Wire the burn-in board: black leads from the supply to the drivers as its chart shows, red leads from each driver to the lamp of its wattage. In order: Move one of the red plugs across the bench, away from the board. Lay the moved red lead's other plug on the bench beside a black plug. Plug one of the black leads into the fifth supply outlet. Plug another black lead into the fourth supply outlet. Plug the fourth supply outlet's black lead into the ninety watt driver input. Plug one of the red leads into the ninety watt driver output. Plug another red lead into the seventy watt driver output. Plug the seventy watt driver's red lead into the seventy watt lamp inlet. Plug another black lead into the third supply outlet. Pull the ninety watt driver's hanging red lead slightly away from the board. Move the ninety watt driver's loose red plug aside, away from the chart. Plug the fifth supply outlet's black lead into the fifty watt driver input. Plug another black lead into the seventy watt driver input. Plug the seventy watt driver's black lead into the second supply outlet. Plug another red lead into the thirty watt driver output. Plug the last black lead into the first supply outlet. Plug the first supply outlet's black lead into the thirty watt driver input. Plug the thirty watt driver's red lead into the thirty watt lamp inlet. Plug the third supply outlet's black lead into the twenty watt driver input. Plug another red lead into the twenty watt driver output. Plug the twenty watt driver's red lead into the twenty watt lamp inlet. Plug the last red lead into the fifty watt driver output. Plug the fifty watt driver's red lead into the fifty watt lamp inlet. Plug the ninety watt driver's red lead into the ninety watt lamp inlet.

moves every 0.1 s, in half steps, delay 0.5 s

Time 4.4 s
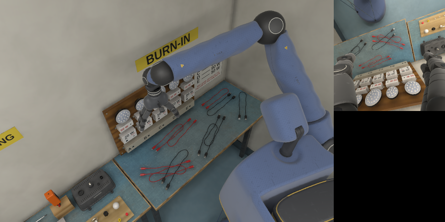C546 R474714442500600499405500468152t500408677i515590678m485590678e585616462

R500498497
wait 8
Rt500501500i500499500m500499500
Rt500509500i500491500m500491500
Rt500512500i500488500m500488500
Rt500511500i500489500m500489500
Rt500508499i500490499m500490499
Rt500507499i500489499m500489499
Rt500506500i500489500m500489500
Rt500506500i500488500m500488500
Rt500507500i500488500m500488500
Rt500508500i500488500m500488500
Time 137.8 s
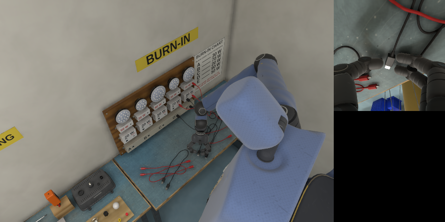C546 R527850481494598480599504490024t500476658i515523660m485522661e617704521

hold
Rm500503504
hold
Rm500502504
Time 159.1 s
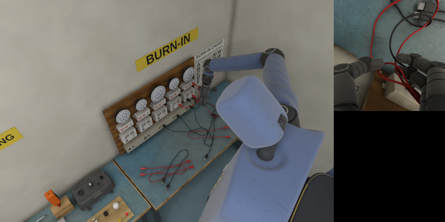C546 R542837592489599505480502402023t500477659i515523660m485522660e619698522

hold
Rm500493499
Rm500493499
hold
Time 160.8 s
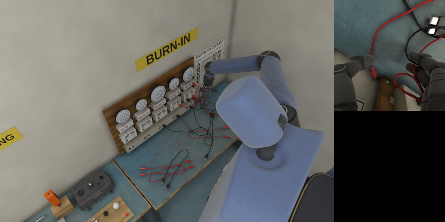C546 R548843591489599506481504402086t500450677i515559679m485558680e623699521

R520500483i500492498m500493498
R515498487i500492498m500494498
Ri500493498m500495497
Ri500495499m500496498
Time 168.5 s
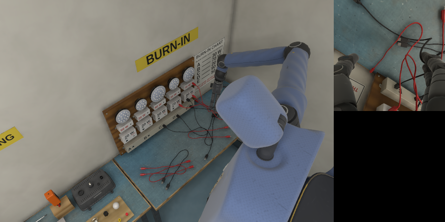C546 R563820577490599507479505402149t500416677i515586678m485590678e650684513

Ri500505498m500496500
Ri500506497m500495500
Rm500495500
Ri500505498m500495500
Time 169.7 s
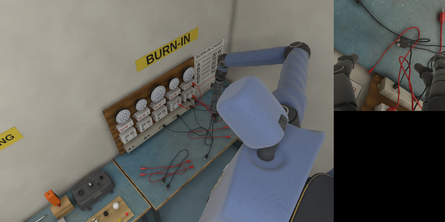C546 R563819577489599506481504402143t500418677i515596675m485572678e650684513

R501472537501506496500t500506500i500489500
R487484545501508496500t500508500i500496500
R474498550503508494500t500504500i500496500m500499500e440516525
R464510546503508494500i500497500e428520528
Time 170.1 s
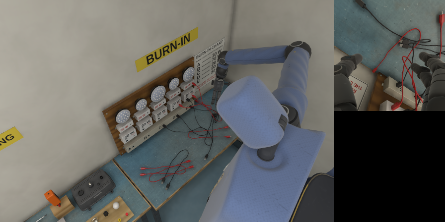C546 R566814581491599506478504402120t500427677i515574678m485565678e650683513

R460516542503508494500t500501500e423524528
R461526535503508494500t500500499i500499500m500499500
R462534530503506494500t500506500i500495500m500494500
R466540523503506494500t500501500i500499500m500499500
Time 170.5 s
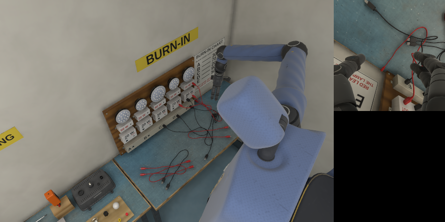C546 R564811590494600507473505404108t500434677i515565678m485563678e643684516

R471544516503508494500t500506500i500495500m500496500
R476546507504508496500t500499500i500502500m500503500
R479544502504506496500
R484540499503506497500
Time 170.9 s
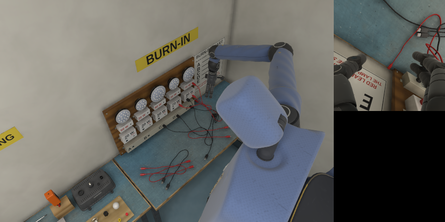C546 R556817599498600508469507405104t500435677i515562678m485562678e629689521

R486536497503506497500
R490530496
R491520494501502499500
R499508496
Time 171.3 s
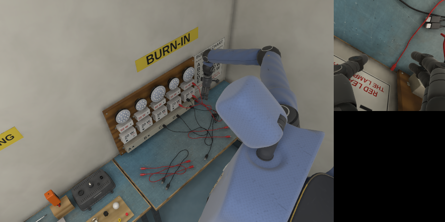C546 R551827602502600509464509407101t500437677i515561678m485561678e618695523

hold
R500494497
hold
hold
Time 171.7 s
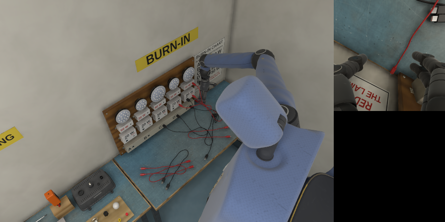C546 R548835602504599509461510408103t500436677i515562678m485562678e613699523

R500518497
R500540497500500497500
R499548496
R499540496
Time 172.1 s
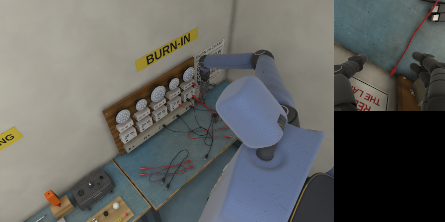C546 R548835602504599510461510408103t500436677i515562678m485562678e613699523

R501524496501500501500
R503510497
R516500501
R527500507
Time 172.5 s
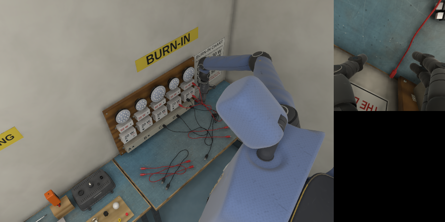C546 R548842602505599509461510408103t500436677i515562678m485562678e608703523

R540500511
R544500515m500499500
R551498516i500499500m500498500
R554498519e503500500
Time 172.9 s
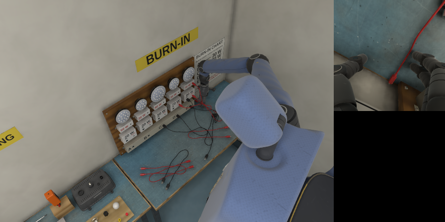C546 R549846602504599509461510408104t500436677i515562678m485563678e608705523

R558498520
R560498519i500498500
R561498517m500498501
R560498519i500498500
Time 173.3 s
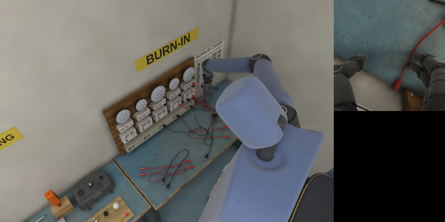C546 R557846605504600509461510408105t500436677i515563678m485564678e611705522

R557498519
R557498519m500496500
R554498516i500501500
R548498513
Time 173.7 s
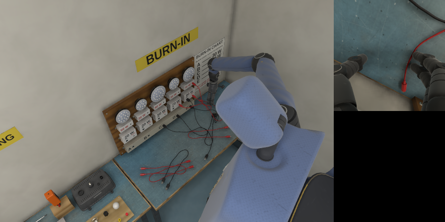C546 R569846610504600509461510408104t500436677i515563678m485563678e615703522

R543496511
R534496508
R520490500i500499501m500499501
R503482491
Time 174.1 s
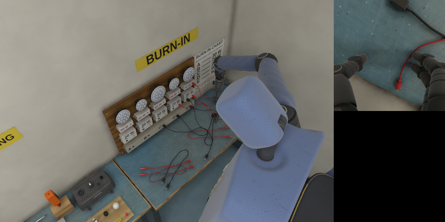C546 R580846614504600509461510408103t500436677i515562678m485562678e618703521

R493468490i500499500m500501500
R488456489m500502500
R484446488
R480444486
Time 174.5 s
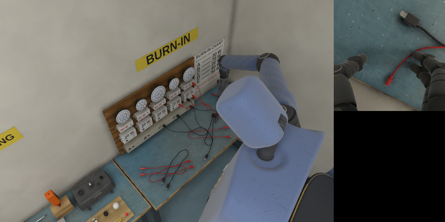C546 R587846616504599509461510408103t500436677i515563678m485560678e620703521

R484462490
hold
hold
hold
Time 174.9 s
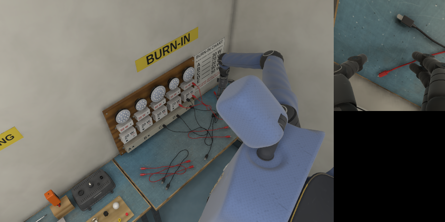C546 R584836615504599510461511408103t500436677i515562678m485562678e625698520

R500496497500502500500t500504500i500496500m500497500
R499496499500504500500t500512500i500488500m500489500
R496498501500506500500i500488500
R494500503500508503500t500509500i500488500m500489500
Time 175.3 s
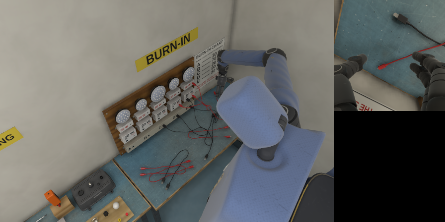C546 R582834614504599510461511408104t500436677i515562678m485562678e626696520

R492500503500512503500i500488492m500489494
R493500504500514503500t500503500i500488488m500488490
R492500506500518503500t500508493i500487483m500488484
R494502506500522503500t500511488i500489489m500488487
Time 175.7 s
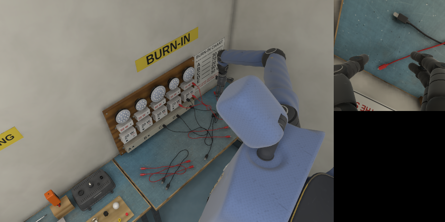C546 R582834615505599510459511409086t500445677i515553678m485554678e625697521

R492502506501524504500t500512485i500490494m500489492
R489504506501524504500t500512487i500490498m500490496
R490502507501526504500i500494500m500494499
R490502507501526504500t500506497i500495500m500494500
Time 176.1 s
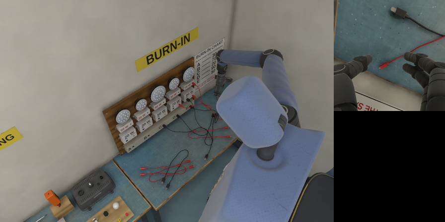C546 R580835616503600509450509414064t500451676i515537666m485539669e622698521

R492502506501526504500t500505500i500496500m500495500
R490504504503526506500t500506501
R490504504503526506500t500506500e469516503
R492502506501524504500t500505500
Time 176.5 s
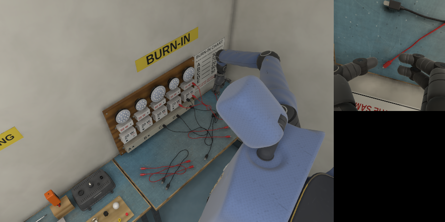C546 R578836619502600509433508426036t500468658i515525660m485526660e619701522

R490502504501524504500t500499500
R493506504503522503500t500501499i500498499m500497499
R493506504503520503500t500502500i500499500m500499500
R492504503503518503500t500503499i500498499m500498499
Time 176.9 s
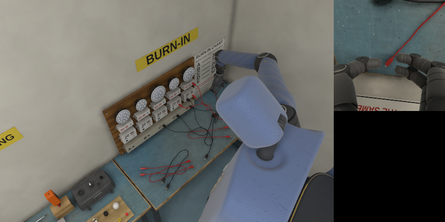C546 R577838620500600509422506438026t500473659i515522660m485522660e617703522

R494504503503516503500t500502500i500501500m500501500
R497504503503512503500
R497506500501508501500
R496506499501506501500
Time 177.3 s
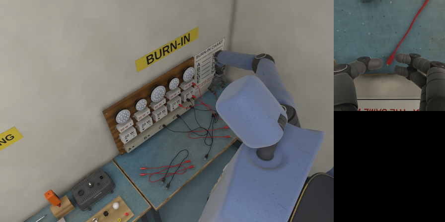C546 R575840622499599510413505452023t500475659i515521660m485521660e614705522

R496506499
R499506499500502500500
hold
hold
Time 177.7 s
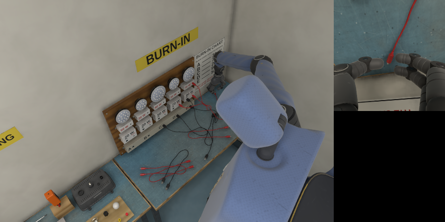C546 R574842624499599512408504460022t500477659i515521660m485521660e612707522

hold
hold
hold
hold
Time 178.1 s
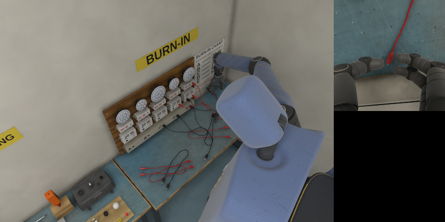C546 R573844624499599512408503462022t500477659i515522660m485521660e610709522

hold
hold
R500494494
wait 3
R500514494501502501500
R501532493501504501500
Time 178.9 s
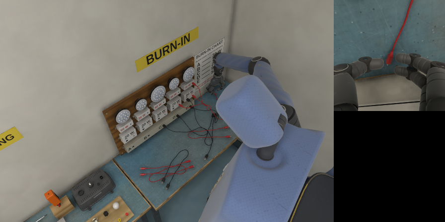C546 R573844624499599512408503462022t500477659i515522660m485521660e610709521

R501540493
R501532496501502499500
R499522496
R501514496
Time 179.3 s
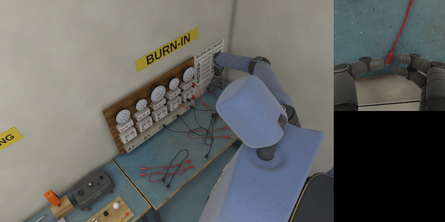C546 R573844624499599512408503462022t500477659i515522660m485521660e610709521

R504508496i500501502
R504508496i500501503
hold
Ri500501504
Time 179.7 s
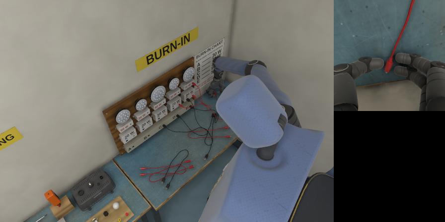C546 R573852624499599512407503464022t500477659i515521658m485521660e605714521

Rt500504500i500499503m500496500
Rt500505500i500492503
Rm500496500
Rt500503501i500496503m500496501
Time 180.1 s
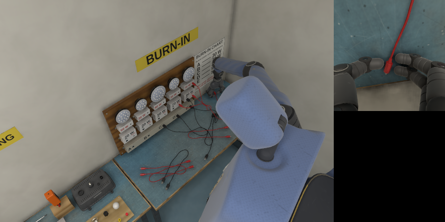C546 R573852624499599512407503464022t500477658i515521657m485521660e603715521

Rt500503500i500498502m500496500
Ri500498502m500495500
Rt500498501
Rm500501500
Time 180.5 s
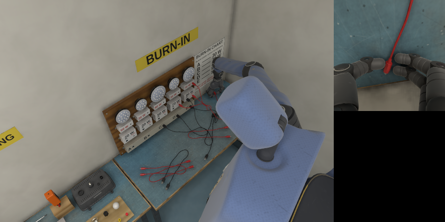C546 R572852624498599511407503464012t500482658i515515658m485518660e602716521

Rm500501500
Rt500500501i500503502m500499499
Rt500502499i500501502m500496499
Rt500504498i500500501m500495498
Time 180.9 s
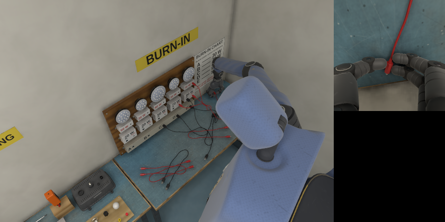C546 R572852624499599511407503464009t500483658i515515657m485514660e602716521

Rm500495498
hold
hold
hold
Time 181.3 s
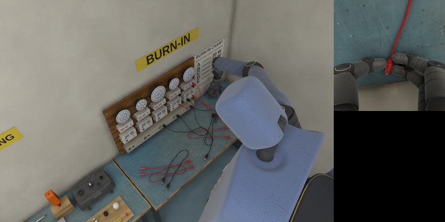C546 R572852624499599512407503464009t500483658i515515657m485515660e603716521

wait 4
R506502494
R506498494
R507494496
R511486497
R517466497503502500500
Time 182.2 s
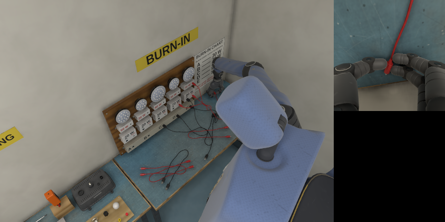C546 R572853624499599512407503464008t500484657i515515656m485514660e603716520

R523440497501506501500t500503499i500498500
R531416499500514500500
R533402501500520500500t500504499
R535392504500526500500i500498500
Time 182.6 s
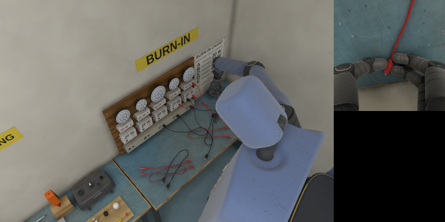C546 R574852624499599512407504464008t500484657i515516658m485513660e605714521

R538390506499530501500m500495498
R537392511499532501500
R538396512497532500500
R538394512499532499500t500504498i500497499e494464509
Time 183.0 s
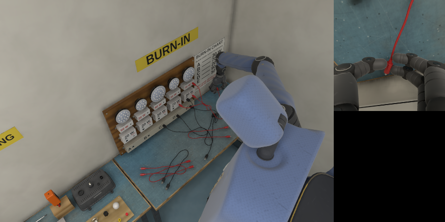C546 R580834625501599513403504474008t500484658i515515659m485514660e617705521

R538396512499532499500
R538394515500532500500
R538396518499530501500
R538404515499526499500
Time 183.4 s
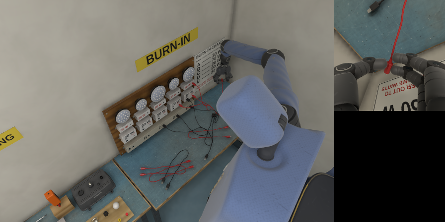C546 R588813628503599512400503497007t500484658i515515659m485513660e626695521

R531416514499520499500
R526428511499516499500
R521442507499512499500
R514460503
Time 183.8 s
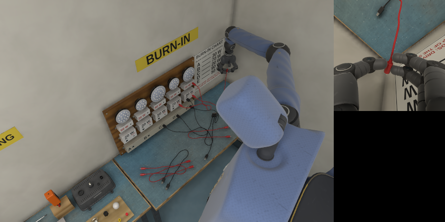C546 R595794631504599512401503516007t500484658i515514659m485513660e630687521

R508474500501502499500i500498499m500495498
Rt500503499i500499500m500496499
hold
R500496494
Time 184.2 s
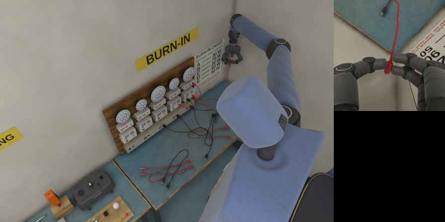C546 R601779635506599510404503529007t500484658i515515659m485513660e628682522

hold
Rt500502499
hold
hold
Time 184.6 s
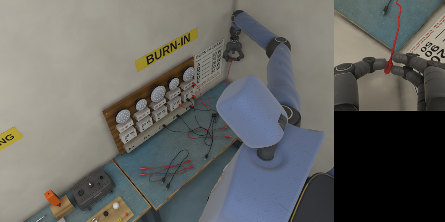C546 R602777635506599511404503529008t500484658i515515660m485513661e628681522

hold
hold
hold
hold
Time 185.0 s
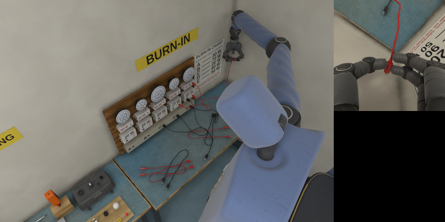C546 R602777635507599511404503529008t500484658i515515660m485513661e628681522

hold
hold
hold
hold
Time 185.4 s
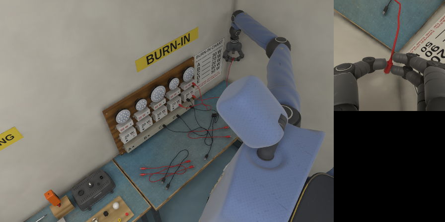C546 R602777635507599511404503529008t500484658i515515660m485513661e628681522

hold
hold
R501504496
R501516496500502500500
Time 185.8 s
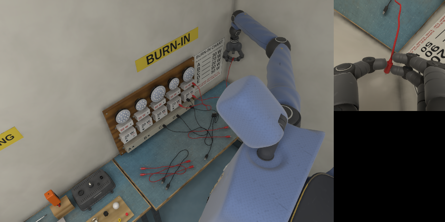C546 R602777635507599511404503529008t500484658i515515660m485513661e628681522

R500536494500504500500
R499556496500506500500
R500578497500510500500
R499596499500514500500t500503499
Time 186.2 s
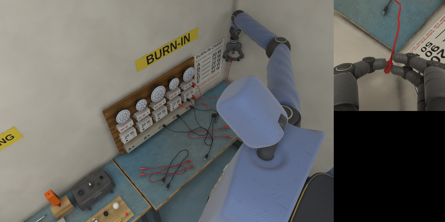C546 R602777635507599511404503529008t500484658i515515660m485513661e628681522

R500608497501518501500i500498499
R499610496501520501500m500495498
R500582494503516500500t500504498i500497499
R498544493501510499500t500505497i500497498m500495497
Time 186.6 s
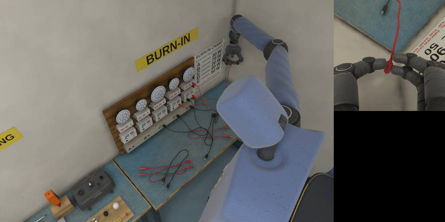C546 R602789635507599510406504533008t500484658i515515660m485513661e624686523

R503522491501506499500m500494497
R498522490501504501500i500497498
R501524490501506501500t500503499i500498499m500496498
R498528487500506500500e407528504
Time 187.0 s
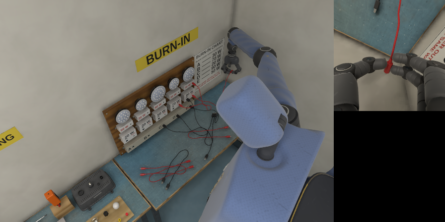C546 R602812636508599509411504546008t500484658i515515660m485513661e612698524

R497526489501506499500t500504499e405528503
R497518492e426524498
R500522486501506499500t500504498m500495498e443528495
R503528483501506499500t500505497i500497498m500494497e455536492
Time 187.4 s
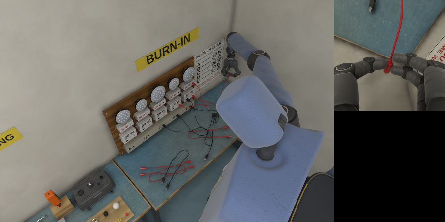C546 R602818637508599508413503549007t500484658i515515660m485513661e605701524

R503534483503508500500t500504498i500497499m500495498e460544492
R501536484503508500500i500498499e459552485
R500536486501506499500e460556484
R498538487500506500500t500503499e479550485
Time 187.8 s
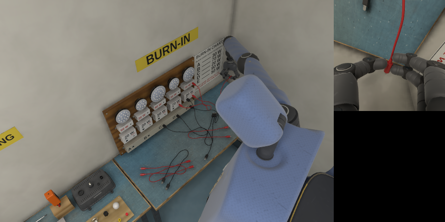C546 R602825637509599507415504553007t500484659i515515660m485513661e593704525

R501556490503508500500
R503570489503510500500
R501572487t500504498i500497499
R501554487501504501500m500495497
